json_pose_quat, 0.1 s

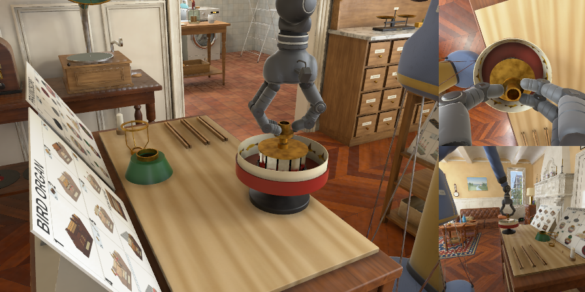R 686 73 186, 0 0 -100, 98 -20 0, 27, tips 0 -26 159, 15 24 160, -15 24 161. Camera 1069 731 493, -30 -86 -42, -94 33 0
{"arm": {"position": [0.686, 0.073, 0.186], "rotation": [0.001, 0.774, 0.633, 0.002], "gripper": 0.027, "thumb": [0.000, -0.026, 0.159], "index": [0.015, 0.024, 0.160], "middle": [-0.015, 0.024, 0.161]}}

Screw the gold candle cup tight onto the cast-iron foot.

{"arm": {"rotation": [0.001, 0.775, 0.632, 0.001], "gripper": 0.025, "thumb": [0.000, -0.022, 0.159], "index": [0.015, 0.022, 0.160], "middle": [-0.015, 0.021, 0.161]}}
